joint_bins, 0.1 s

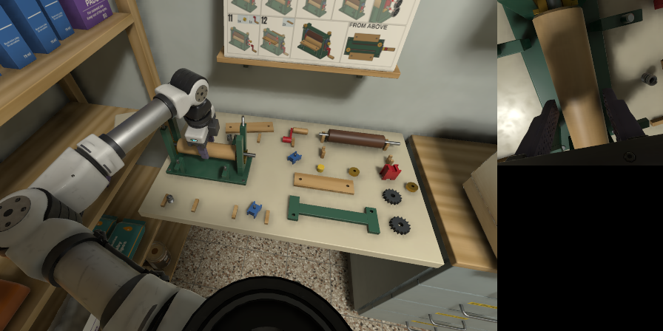R joints -78 87 86 103 96 86 -115, 725 226 90, 17 0 -99, 99 0 17, 51. Torso joints 678. Base. Head 10 50. Camera 246 14 605, 64 12 -76, 18 -98 0

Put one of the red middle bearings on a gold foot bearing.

128 133 122 133 122 133 122 119 128 128 128 128 128 128
